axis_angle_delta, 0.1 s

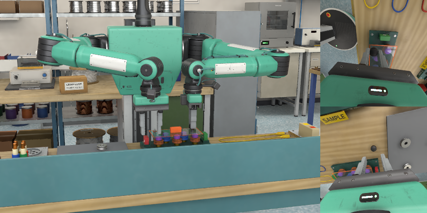R 637 -45 105, -1 0 -100, 6 -100 0, 44. L 491 131 78, 0 0 -100, 100 -6 0, 25. Base. Camera 1965 -222 500, -96 15 -23, 15 99 0

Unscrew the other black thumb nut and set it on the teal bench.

right position: 0.0 0.0 0.0
left position: 0.0 0.0 0.0; rotation: -0.18 -0.79 0.59 0.5; gripper: 0.0
base: 0.0 0.0 0.0
